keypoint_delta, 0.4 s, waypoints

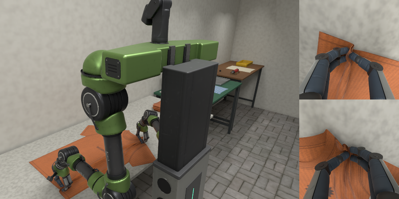R -25 855 1360, 2 100 -1, 81 -2 -59, 0, tips 0 -8 142, 12 9 145, -12 8 144. L -420 855 892, 2 100 -1, -90 2 44, 0, tips 0 7 142, 12 -9 144, -12 -9 144. Base. Camera 1670, 1 36 93, 100 -3 0

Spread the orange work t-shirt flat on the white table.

R500497501497500500497500500t500525485i500480490m500481490 L500497500496499501496500501t500476485i500519491m500520490 B500500500
